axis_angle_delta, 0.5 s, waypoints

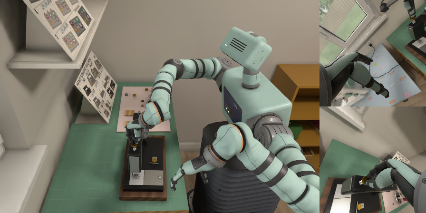R 551 91 275, -1 0 -100, 71 -70 -1, 6, tips 13 30 104, 19 47 105, 6 50 106. L 413 362 343, 0 0 -100, -100 0 0, 81, tips 13 10 103, 18 -89 104, 3 -90 105. Base. Camera 604 810 966, -16 -79 -59, -98 18 3

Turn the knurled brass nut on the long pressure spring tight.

right position: 0.0 0.1 -0.1; rotation: 0.00 -0.01 1.00 28.1; gripper: 0.5; thumb: 0.0 0.0 0.0; index: 0.1 0.1 0.0; middle: 0.0 0.0 -0.1
left position: 0.0 0.1 -0.1
base: 0.0 0.0 0.0
